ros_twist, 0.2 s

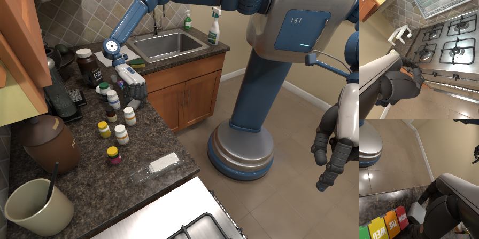R 498 -750 22, 33 -4 -94, 14 99 1, 38, tips 20 25 177, 21 107 178, 9 62 105, -14 57 94, -30 56 85. L 826 -50 241, 0 0 -100, -100 0 0, 0, tips 47 -111 134, 41 -156 172, 8 -57 91, -14 -53 83, -31 -53 77. Camera 1181 -356 642, -69 -15 -70, -23 97 2

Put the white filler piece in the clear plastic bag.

right_twist: {linear: {x: 0.000, y: 0.000, z: 0.000}, angular: {x: 0.00, y: 0.00, z: 0.00}}
right_gripper: {position: 0.026}
right_thumb: {thumb_x: 0.001, thumb_y: 0.039, thumb_z: 0.000}
right_index: {index_x: 0.001, index_y: -0.037, index_z: 0.000}
right_middle: {middle_x: 0.000, middle_y: 0.000, middle_z: 0.000}
right_ring: {ring_x: 0.000, ring_y: 0.000, ring_z: 0.000}
right_little: {little_x: 0.000, little_y: 0.000, little_z: 0.000}
left_twist: {linear: {x: 0.021, y: -0.037, z: -0.011}, angular: {x: -0.01, y: -0.09, z: -0.23}}
left_gripper: {position: 0.000}
left_thumb: {thumb_x: 0.000, thumb_y: 0.000, thumb_z: 0.000}
left_index: {index_x: 0.000, index_y: 0.000, index_z: 0.000}
left_middle: {middle_x: 0.000, middle_y: 0.000, middle_z: 0.000}
left_ring: {ring_x: 0.000, ring_y: 0.000, ring_z: 0.000}
left_little: {little_x: 0.000, little_y: 0.000, little_z: 0.000}
